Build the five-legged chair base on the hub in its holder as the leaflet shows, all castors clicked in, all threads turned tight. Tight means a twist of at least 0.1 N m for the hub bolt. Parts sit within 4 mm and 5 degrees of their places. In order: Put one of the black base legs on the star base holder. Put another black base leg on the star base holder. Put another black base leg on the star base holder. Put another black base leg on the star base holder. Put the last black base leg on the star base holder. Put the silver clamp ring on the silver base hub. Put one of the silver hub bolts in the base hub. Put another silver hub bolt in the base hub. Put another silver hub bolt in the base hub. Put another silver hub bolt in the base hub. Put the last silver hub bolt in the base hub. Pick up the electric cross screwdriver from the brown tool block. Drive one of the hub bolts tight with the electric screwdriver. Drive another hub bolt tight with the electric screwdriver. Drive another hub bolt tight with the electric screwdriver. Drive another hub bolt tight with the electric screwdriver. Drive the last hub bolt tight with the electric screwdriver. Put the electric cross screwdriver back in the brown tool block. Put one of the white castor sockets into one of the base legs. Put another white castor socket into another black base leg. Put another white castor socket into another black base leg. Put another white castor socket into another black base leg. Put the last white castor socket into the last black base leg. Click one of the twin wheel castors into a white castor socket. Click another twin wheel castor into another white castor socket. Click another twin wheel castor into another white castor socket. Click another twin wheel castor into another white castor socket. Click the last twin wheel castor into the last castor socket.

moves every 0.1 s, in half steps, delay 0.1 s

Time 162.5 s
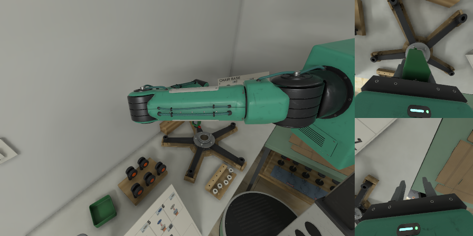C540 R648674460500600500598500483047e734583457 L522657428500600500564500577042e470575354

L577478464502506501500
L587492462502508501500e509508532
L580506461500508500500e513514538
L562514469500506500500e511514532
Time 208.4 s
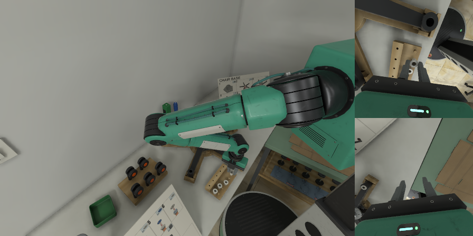C540 R648674460500600500598500483047e734583457 L562696370504600497581495441022e478600355

L567472568486500481500e525498577
L555480557489500485500
L538492539492500488500
L523502522495500491500
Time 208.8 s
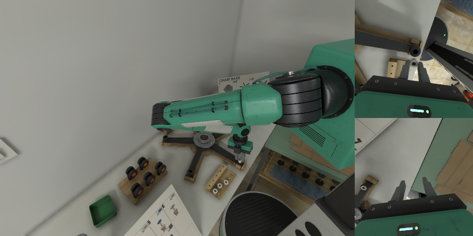C540 R648674460500600500598500483047e734583457 L575690384516598487579480442022e483600370

L511506509
hold
hold
hold
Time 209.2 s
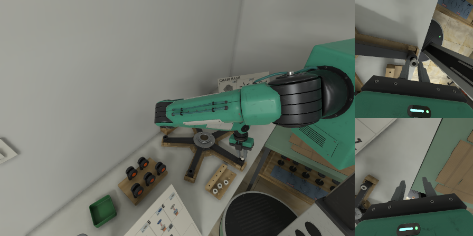C540 R648674460500600500598500483047e734583457 L578690387520597485578475443022e485601374

hold
hold
L499500497
hold
L499500497
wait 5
L501502498
L501506498
L501508498
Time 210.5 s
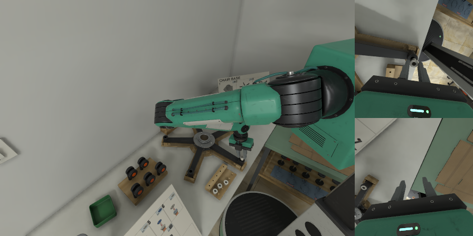C540 R648674460500600500598500483047e734583457 L578691387520597485578475443022e485601373

L497506501
L495502502502500501500
L495502502
L496502500504500506500
